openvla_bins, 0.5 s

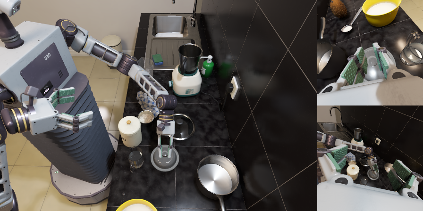R -232 1 603, 73 -23 65, 63 59 -50, 112. L 29 216 907, -3 100 3, -100 -3 4, 26. Camera 959, -1 -64 -77

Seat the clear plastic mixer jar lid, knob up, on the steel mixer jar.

128 128 128 128 128 128 255 148 33 114 127 96 87 0
